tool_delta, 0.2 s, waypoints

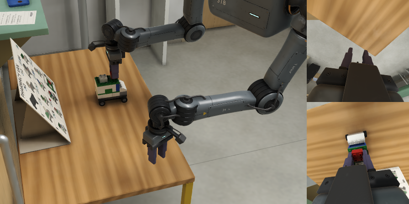R -135 1050 1530, 0 100 -1, 28 -1 -96, 30. L 44 1059 1048, 0 100 0, 73 0 68, 33. Base. Camera 1183, 2 62 79, 100 -3 0

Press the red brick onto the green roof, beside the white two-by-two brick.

R500500508500500500487 L500500500 B500500500
